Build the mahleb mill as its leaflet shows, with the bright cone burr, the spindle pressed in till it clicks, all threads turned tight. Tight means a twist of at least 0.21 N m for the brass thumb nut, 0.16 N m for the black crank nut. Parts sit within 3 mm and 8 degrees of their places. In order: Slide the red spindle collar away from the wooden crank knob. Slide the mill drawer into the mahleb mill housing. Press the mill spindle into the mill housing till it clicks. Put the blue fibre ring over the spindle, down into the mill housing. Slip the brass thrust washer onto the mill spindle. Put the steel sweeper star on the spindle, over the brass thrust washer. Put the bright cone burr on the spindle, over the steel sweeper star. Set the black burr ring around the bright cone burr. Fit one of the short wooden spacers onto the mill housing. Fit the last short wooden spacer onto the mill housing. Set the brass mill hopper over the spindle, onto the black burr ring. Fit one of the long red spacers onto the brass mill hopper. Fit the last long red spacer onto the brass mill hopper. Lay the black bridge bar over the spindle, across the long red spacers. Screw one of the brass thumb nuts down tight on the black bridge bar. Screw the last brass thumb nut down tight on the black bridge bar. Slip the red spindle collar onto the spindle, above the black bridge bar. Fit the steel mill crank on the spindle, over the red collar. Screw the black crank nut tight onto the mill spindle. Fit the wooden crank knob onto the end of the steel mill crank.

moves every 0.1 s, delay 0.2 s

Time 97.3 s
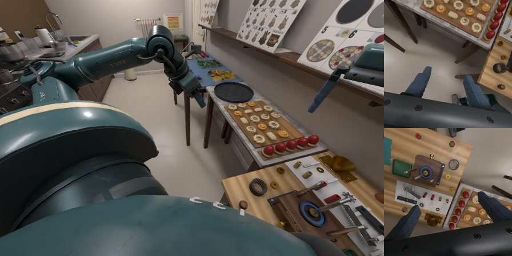C544 R577544301501600500427501568110e601501230 L503565354544586525550500413062e407537330 E543544

E389503
E367503
E356503
E358503
E373503
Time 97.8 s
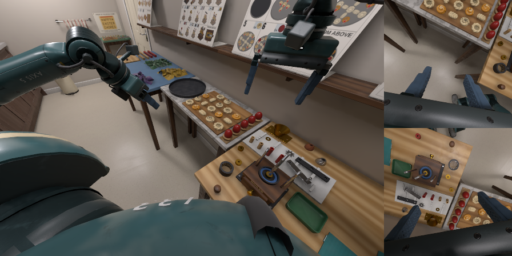C545 R534544330501600500403501525110e588501279 L443565341527586543585500447062e370537274 E515545

E400502
E435501
hold
hold
hold
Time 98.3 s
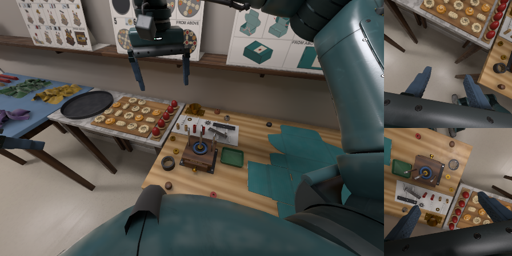C545 R474544334500600500405501468110e546501321 L391565294499586550600500502062e367537198 E482546

hold
hold
hold
R493502496499504500460
R485505491498509499460
R479509487497513499460
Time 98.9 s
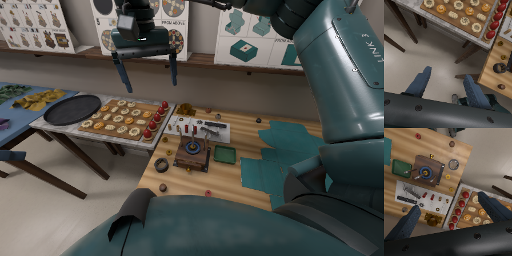C545 R470544332500600500405500468106e543501322 L389565291498586550600500505062e367537194 E480546

R476512487496516500460
R481517494495518500460
R488522502495519500460
R496526510496519501465
R501529516496518502500
